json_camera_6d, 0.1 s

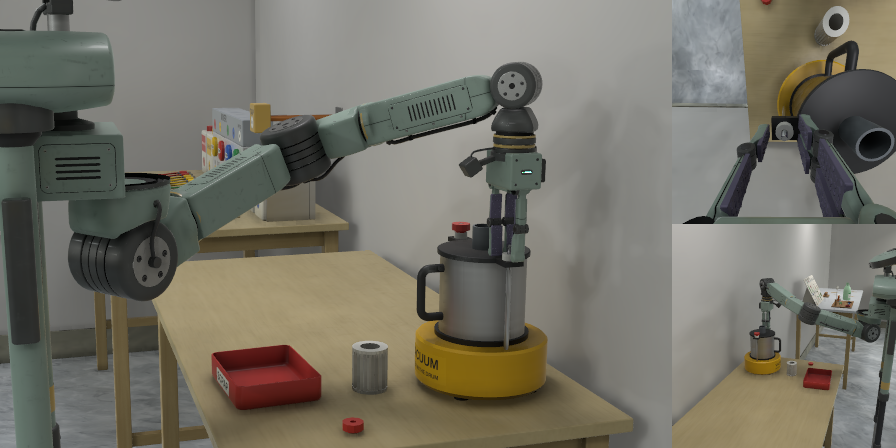R 267 35 1484, 0 98 19, -29 -18 94, 36. Base. Camera 557, 0 -98 -19
{"arm": {"position": [0.267, 0.035, 1.484], "rotation": [-0.956, 0.051, -0.290, -0.294, -0.179, 0.939], "gripper": 0.036}, "base": [0.000, 0.000, 0.000]}

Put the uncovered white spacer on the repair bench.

{"arm": {"position": [0.267, 0.035, 1.484], "rotation": [-0.956, 0.050, -0.290, -0.294, -0.179, 0.939], "gripper": 0.013}, "base": [0.000, 0.000, 0.000]}
